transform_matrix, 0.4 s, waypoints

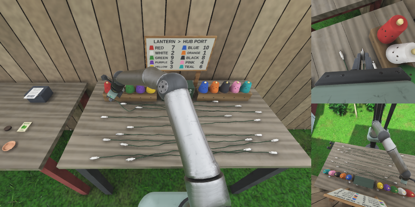R 652 436 94, 21 46 -86, 95 -30 7, 11. Base. Head 0 46. Camera 13 150 704, 70 0 -72, 0 -100 0
matrix: 0.226 0.952 0.208 0.652 0.834 -0.299 0.464 0.436 0.504 0.069 -0.861 0.094; gripper: 0.011
base: 0.000 0.000 0.000
head: 0.000 0.799

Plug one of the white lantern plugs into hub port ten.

matrix: 0.496 0.802 0.333 0.651 0.710 -0.595 0.377 0.281 0.500 0.049 -0.864 0.108; gripper: 0.000
